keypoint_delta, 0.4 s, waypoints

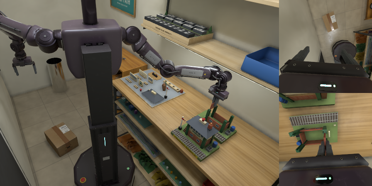R 535 788 985, -1 100 0, -59 -1 80, 4. L -794 767 1238, 0 100 0, 95 0 31, 110. Base. Camera 941, 3 59 81, 100 -5 0

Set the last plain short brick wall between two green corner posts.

R500546500497500503502500496 L500500500500500500500500500
